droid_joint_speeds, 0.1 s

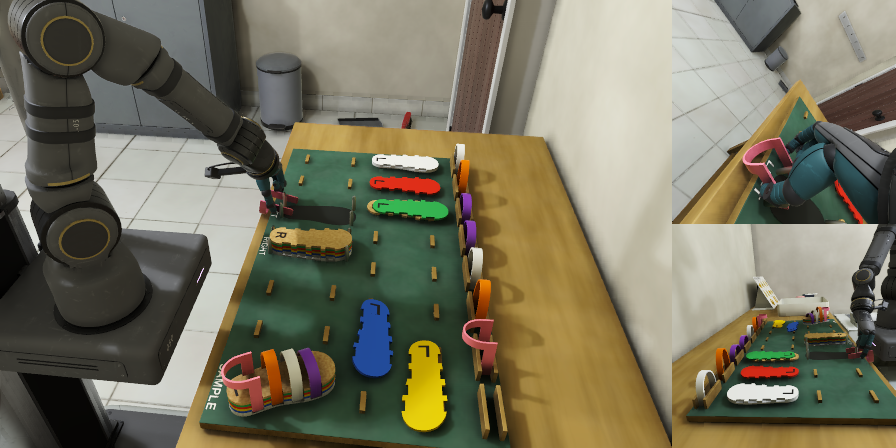R joints -39 3 4 137 74 18 -113, 286 291 35, 17 -2 -99, 8 100 0, 26, tips 13 12 104, 12 65 105, 5 37 59. Torso joints 461. Base. Camera 488 -570 650, -8 79 -61, 99 10 1

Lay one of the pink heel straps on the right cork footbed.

[0.00, -0.26, -0.03, -0.02, -0.55, 0.16, 0.60, 0.86, 0.000, 0.000, 0.000, -0.003, 0.012, 0.006, 0.000, 0.000, 0.000, 0.000, 0.000, 0.000, 0.00]
